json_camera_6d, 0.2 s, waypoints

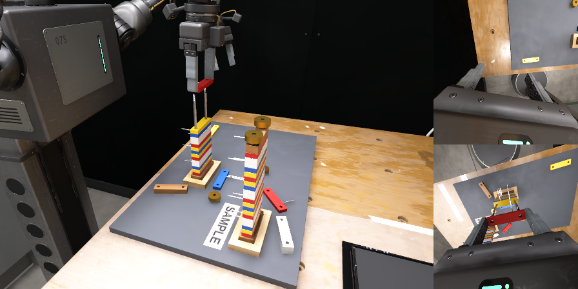R -34 -142 613, -4 87 49, 36 -45 82, 79. L 25 -282 976, 24 93 29, -62 38 -69, 89. Base. Camera 436, -1 -88 -48
{"right": {"position": [-0.034, -0.142, 0.613], "rotation": [-0.932, -0.209, 0.295, 0.360, -0.447, 0.819], "gripper": 0.079}, "left": {"position": [0.025, -0.282, 0.976], "rotation": [0.750, 0.015, -0.661, -0.616, 0.379, -0.691], "gripper": 0.089}, "base": [0.000, 0.000, 0.000]}

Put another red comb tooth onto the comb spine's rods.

{"right": {"position": [-0.039, -0.140, 0.616], "rotation": [-0.932, -0.210, 0.295, 0.360, -0.447, 0.819], "gripper": 0.068}, "left": {"position": [0.025, -0.282, 0.976], "rotation": [0.750, 0.015, -0.661, -0.616, 0.379, -0.691], "gripper": 0.089}, "base": [0.000, 0.000, 0.000]}
